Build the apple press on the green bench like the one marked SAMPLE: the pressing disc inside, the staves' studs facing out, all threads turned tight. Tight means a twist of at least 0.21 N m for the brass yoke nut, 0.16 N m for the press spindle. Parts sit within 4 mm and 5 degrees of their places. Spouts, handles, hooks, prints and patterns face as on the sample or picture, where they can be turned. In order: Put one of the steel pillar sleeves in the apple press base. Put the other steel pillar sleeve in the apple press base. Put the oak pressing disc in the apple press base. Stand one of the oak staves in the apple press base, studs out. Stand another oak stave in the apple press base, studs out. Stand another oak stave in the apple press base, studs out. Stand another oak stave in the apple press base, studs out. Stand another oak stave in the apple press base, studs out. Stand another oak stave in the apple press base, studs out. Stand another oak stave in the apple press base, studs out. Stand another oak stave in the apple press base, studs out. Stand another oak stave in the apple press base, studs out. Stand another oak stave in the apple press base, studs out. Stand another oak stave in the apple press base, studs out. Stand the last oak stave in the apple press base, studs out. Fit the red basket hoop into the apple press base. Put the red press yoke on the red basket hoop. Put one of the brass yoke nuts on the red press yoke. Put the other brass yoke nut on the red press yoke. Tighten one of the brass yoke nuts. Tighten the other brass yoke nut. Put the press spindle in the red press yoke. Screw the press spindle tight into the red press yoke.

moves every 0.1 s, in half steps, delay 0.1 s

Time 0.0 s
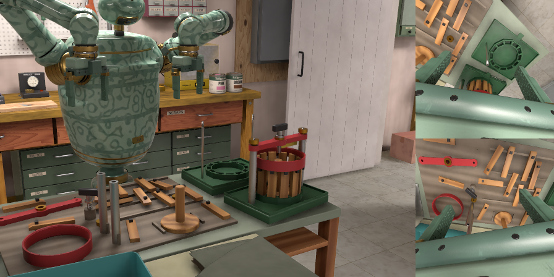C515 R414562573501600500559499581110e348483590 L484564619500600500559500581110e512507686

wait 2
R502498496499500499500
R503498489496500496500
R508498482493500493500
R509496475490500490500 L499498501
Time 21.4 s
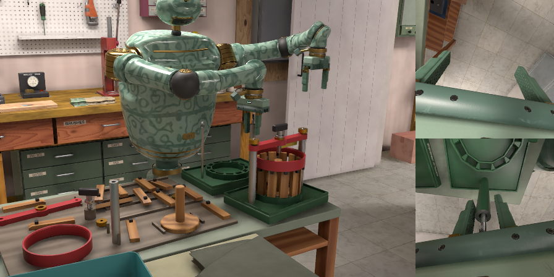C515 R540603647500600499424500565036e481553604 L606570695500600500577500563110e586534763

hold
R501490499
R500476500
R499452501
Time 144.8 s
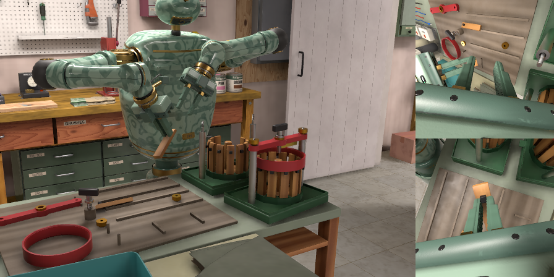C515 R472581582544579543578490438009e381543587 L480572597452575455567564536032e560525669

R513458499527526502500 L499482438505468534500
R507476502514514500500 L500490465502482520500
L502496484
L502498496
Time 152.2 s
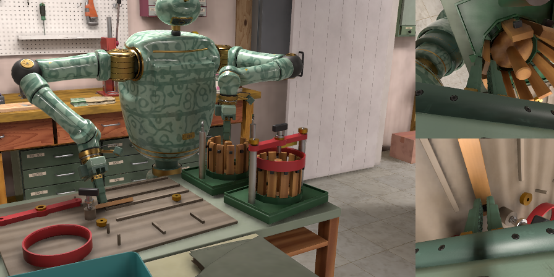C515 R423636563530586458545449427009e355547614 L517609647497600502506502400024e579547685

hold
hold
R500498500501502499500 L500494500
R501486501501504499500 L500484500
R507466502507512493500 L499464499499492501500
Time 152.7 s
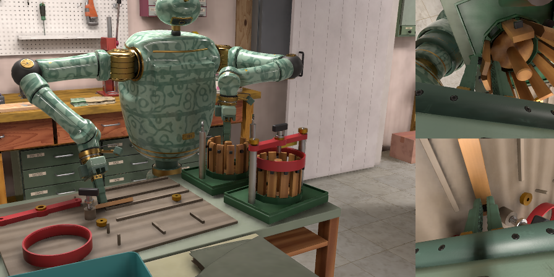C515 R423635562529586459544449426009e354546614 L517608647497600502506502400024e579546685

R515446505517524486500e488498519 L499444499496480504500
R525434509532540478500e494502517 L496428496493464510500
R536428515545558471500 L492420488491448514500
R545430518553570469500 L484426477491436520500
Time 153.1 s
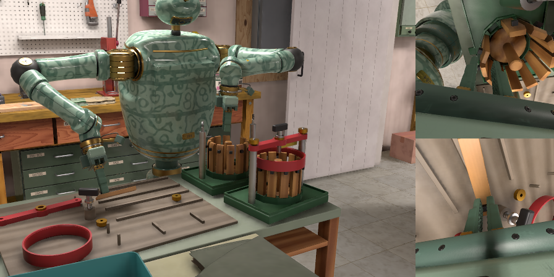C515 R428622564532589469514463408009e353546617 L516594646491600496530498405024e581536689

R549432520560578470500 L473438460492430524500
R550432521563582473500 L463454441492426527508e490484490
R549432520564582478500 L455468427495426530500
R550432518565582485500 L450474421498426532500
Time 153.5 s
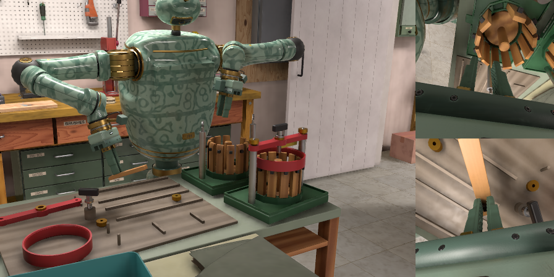C515 R436610568537592487463502407009e356546612 L511585637480597484569502427032e579531687

R552430520567582489500 L448476417500428535500
R552434520567580495500 L448476417502430537500
R553436521569580498500 L447476415502430540500
R560442523571580505500 L446476417505432543500
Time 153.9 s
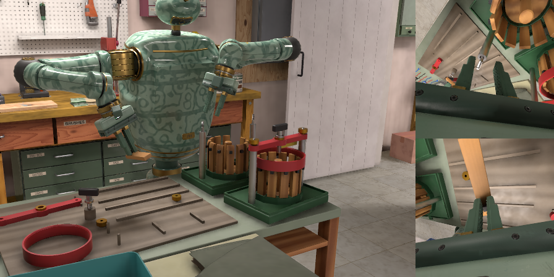C515 R449594573542590512418544463009e363544603 L498579617466589470593528477032e573530680

R564448524570578510500 L448478417507434545500
R570448524572578515500 L447476415510436548500
R570450524573576519500e549484456 L448476417513438548500
R564454524570570522500e548480460 L451478422513444548500
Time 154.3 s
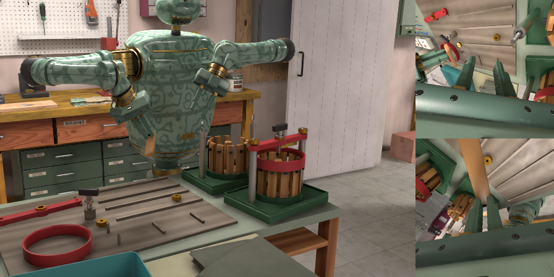C515 R461584577546584530411539526009e373541593 L489574602456580459583554517032e566531672

R559458521563560523500 L457480431512450544500
R546466517550546518500 L467484445510462537500
R531476512535532514500 L476488463508474526500
R517488506520518509500 L486494480502486514500
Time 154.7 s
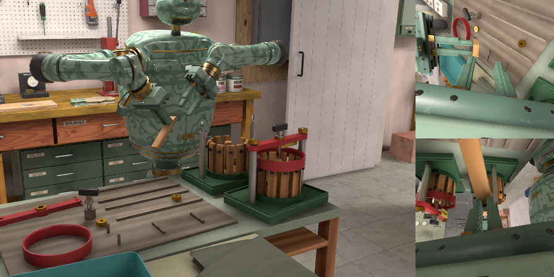C515 R472576582548575546427506568009e381539588 L481570589449570451554571545032e560534667

R507494504 L493496493500494506500
hold
R499500501499500499500
hold
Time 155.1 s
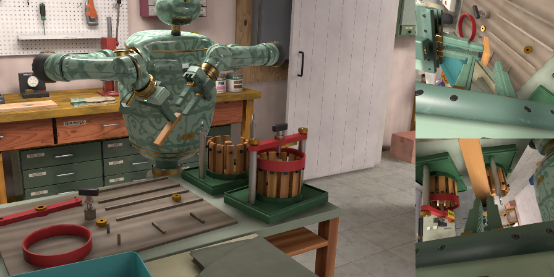C515 R474575582548573548430500572009e381539587 L480570587448568449549573548032e559534667

hold
R501498501 L499504499500500500491
L496508496
L489514491500502500500
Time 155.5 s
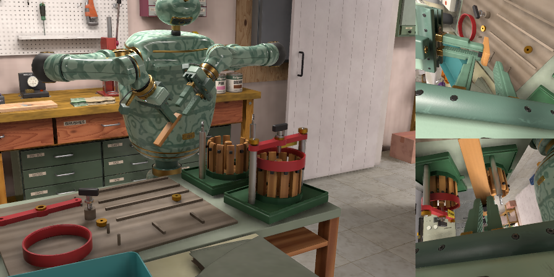C515 R474575582549573547430500572009e381539587 L480570587448568449549573548023e559535666

L485518487
L483520488
L485518490
L489514494
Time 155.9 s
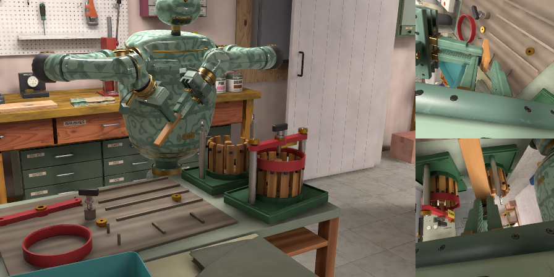C515 R473575582549573547430500572009e381539587 L477574584447569450549573547023e556537664

L493508496500500500477
hold
hold
hold
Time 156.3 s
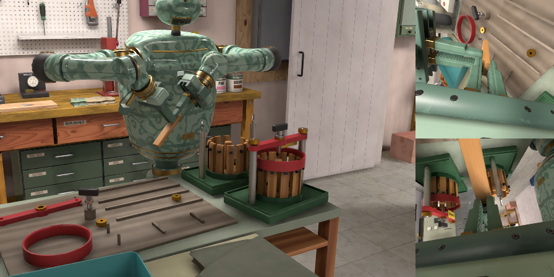C515 R473576582548574547430500572009e381539587 L476575583447568449549573547011e555538663

R501496504501500499518
hold
hold
hold
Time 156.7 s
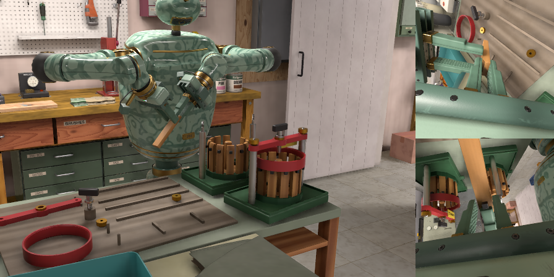C515 R473576582549573547430500572027e381539587 L475576583447569450549573548011e554538663

R500496500 L501498501499502499500
R496492496 L511498506496508493500
R488486490 L524496511493516484500
R474486478498502504500 L542494518488532470500
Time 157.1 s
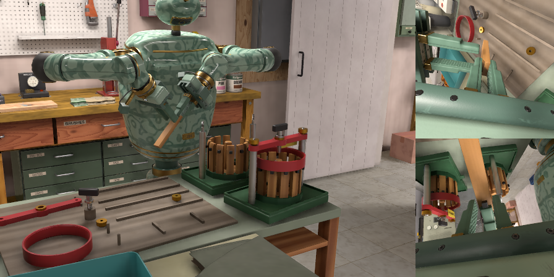C515 R472574580549573547430500572027e381538588 L479576584449571452559570540011e556538664

R463490466498504507495 L563492526481548457500
R450506456495506513500 L581490533477562447500
R443524449494510517500 L590490539476572440500
R436540445492512521500 L586490550479580440500
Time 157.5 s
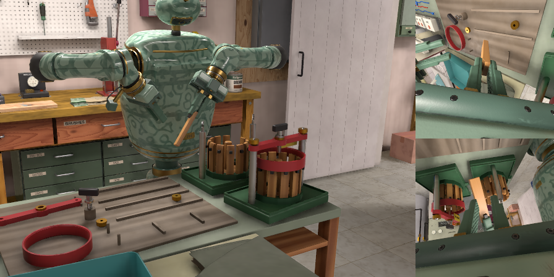C515 R463575572545578543434497575022e378539589 L493574590457581459588548502011e563536669

R434552444491512522500 L576492563482586443500
R431556442489514524500 L566492578484590446500
R431558442489514524500 L557494589486592447500
R432556443489514524500 L548494595491592450500
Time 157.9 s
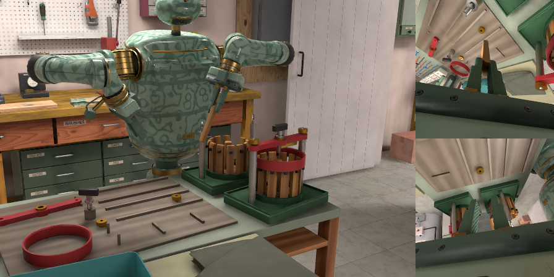C515 R447588558534588533444491582022e376540591 L508573608471592473577505436011e570534676

R432556443489514524500 L546496597496594455500
R431558442488516522500 L547496599498596458500
R434556442487516521500e502500496 L547494599502598462500
R434556442487516521500 L545494600507598466500
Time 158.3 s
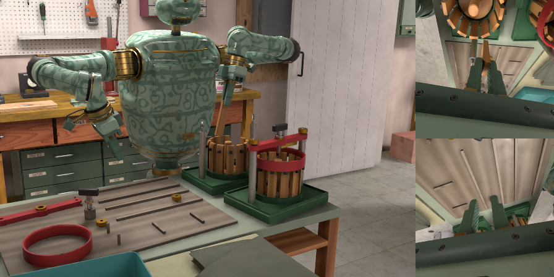C515 R435598548525594524453490588022e376541591 L517572625484598485526489404011e577531684

R432554440487514521500 L544500596509596469500
R429556440487516521500 L540516586511584473500
R432556440485516519500 L532538569512568481500
R432556440484516521500 L521572546509546489500
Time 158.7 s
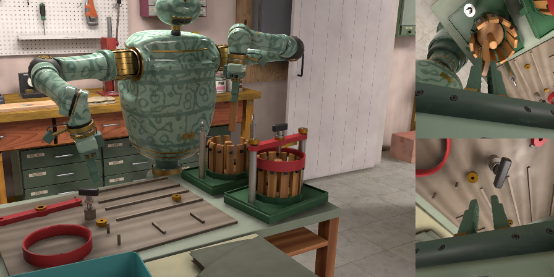C515 R420611534512598512466493594022e378543589 L525577644498600498462497407011e581532690

R434552442484516518500 L511596526506526494500
R441546446485514517500 L504604513503512497500e504590502
R449540455485512514500 L500596506
R463530466488510511500 L499574501500500500500
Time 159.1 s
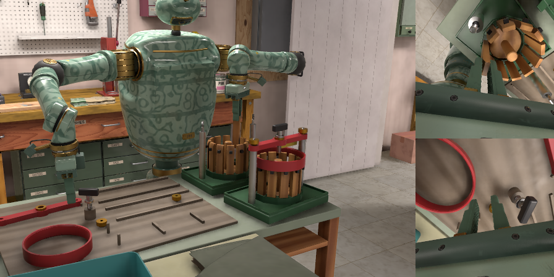C515 R409620524503600503475498597022e382545587 L527596646500600500455500411011e583549691

R477518478493506507500 L499546501
R488508490 L499520501
hold
hold
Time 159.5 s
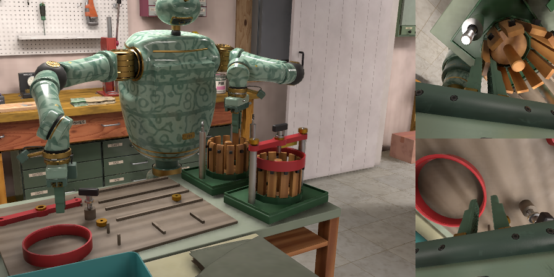C515 R406623521500600500478500598022e383546586 L526602646500600500455500411011e582554692

hold
L500500500
L500502500
L499504501
L497506500501500499500
L497508500
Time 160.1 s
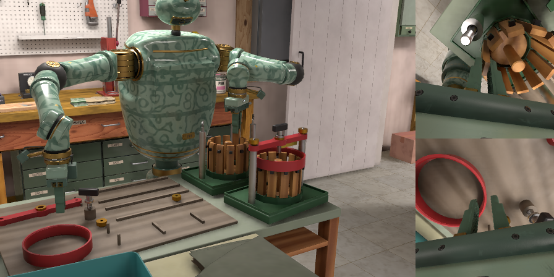C515 R406623521500600500478500598022e383546586 L526603646500600500455500411011e582554691

L500510500
L501514501
L501518501
L499520501
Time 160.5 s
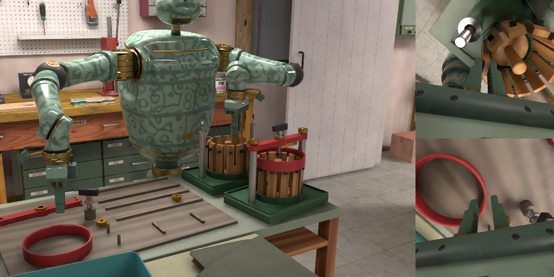C515 R406623521500600500478500598022e383546586 L526606646501600501455501411011e582557691

L499520501
L500514500
L500508500
hold
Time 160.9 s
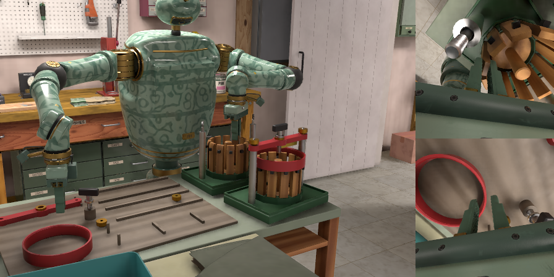C515 R406623521500600500478500598022e383546586 L526609645501600501455501411011e581559692

L500502503
hold
hold
R500506500
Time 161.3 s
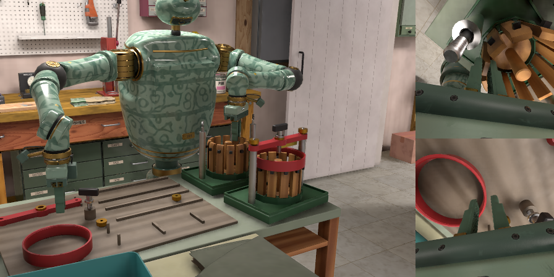C515 R406623521500600500478500598022e383546586 L526609646501600500455500411011e581559692

R497514500
R494526500
R493534498499500499500
R496540498
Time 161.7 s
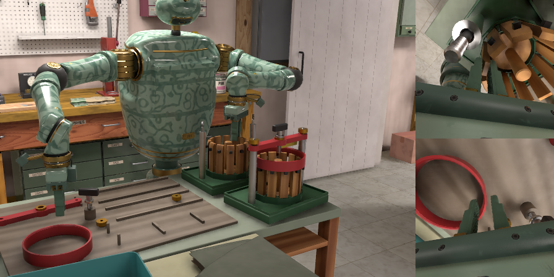C515 R405628521501600500478500598022e384548586 L526609646501600500455500411011e581559692

R496540498
R497534500
R500524500
R500514500
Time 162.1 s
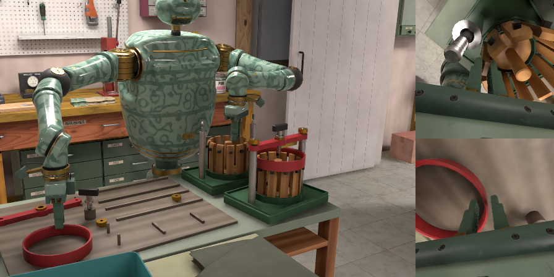C515 R405635521501600500478500598022e386551585 L526609646501600500455501411011e581559692

R500506500
hold
hold
R499500501500500500478
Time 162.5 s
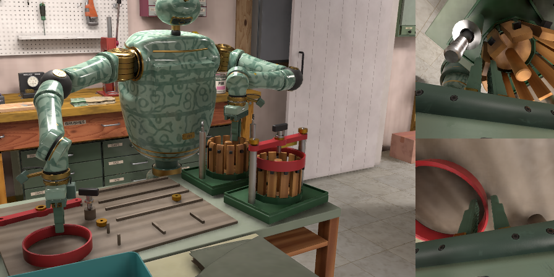C515 R405636520501600500478501598022e387552585 L526609646501600500455501411011e581559692

hold
hold
R501498501
hold
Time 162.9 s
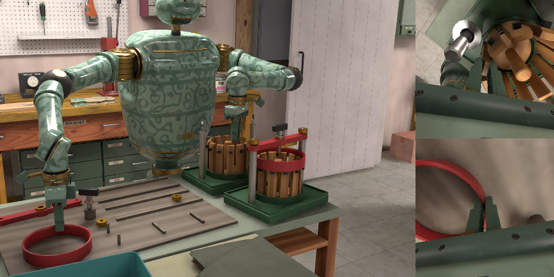C515 R405636521501600500478500598006e387552585 L526609646501600500455501411011e581559692

R500498500
hold
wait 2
L500500500500500500513
hold
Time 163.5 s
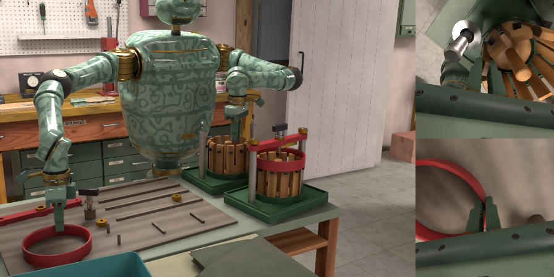C515 R405636520501600500478500598006e387552585 L526609646501600500455501411013e581559692

L499500501
hold
R500490500 L499496501
R500478500 L500488500
R503454503499498501500 L500472500
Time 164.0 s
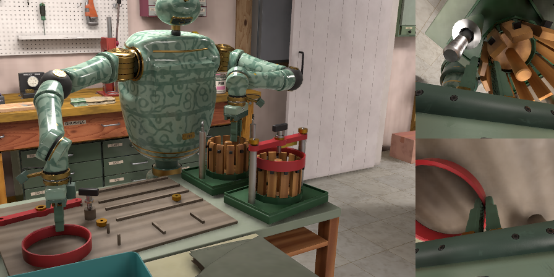C515 R405635520501600500478500598006e387551585 L526609646501600501455501411024e581559692

R504428507497494500500 L501456501
R514412517499490499500 L500442503e503458494
R527408535499488499500 L500430503e503448494
R547418555500486500500 L501426501e502442496
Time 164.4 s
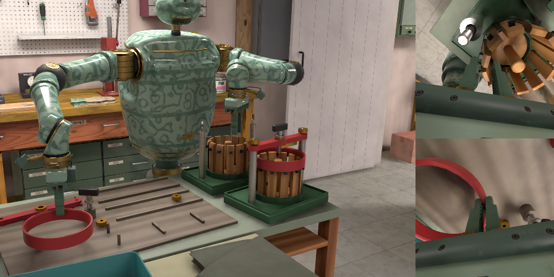C515 R406621523501600500473501596006e379545589 L526599646501600500455501411024e582550691

R564432577500484500500 L504424502e503440500
R575444591501482499500 L513436507
R579450598501482499500 L527448513
R582450598501482499500 L542462521
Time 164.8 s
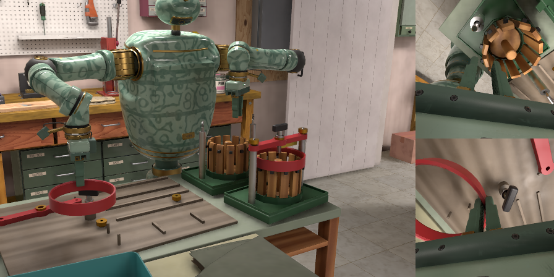C515 R419607539500600499462501593006e372543594 L528585646501600500455501411024e584539693

R584452600501482499500 L554474528
R584452600501482499500 L563484531
R582452601501482499500e515482486 L568488534
R582452601501482499500e523478481 L567488536500500500500
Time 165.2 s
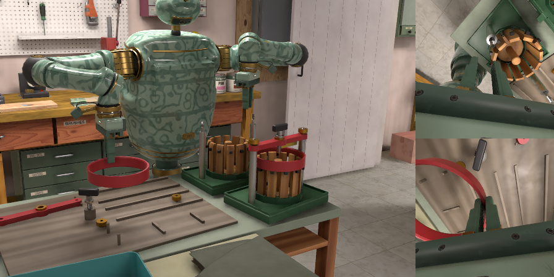C515 R436598559500600500451500587006e373541593 L540580652500600500455500411024e589537706

R582450601500482497500e533474474 L567488536
R581452600500482500500e546472467 L568490534
R582452598501482499500e559466466 L568490534
R582452601501482499500e573462464 L568490534
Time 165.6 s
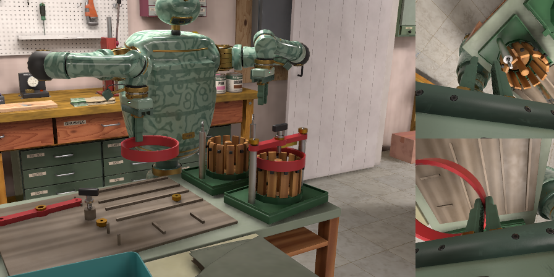C515 R454587582500600500439500579006e382535587 L556577660500600500455500411024e593538720

R582452601501482499500e584460464 L568488534
R582452601501482499500e597452469 L568488534
R581452600501482499500 L566490534
R581456603501482499500 L566490534
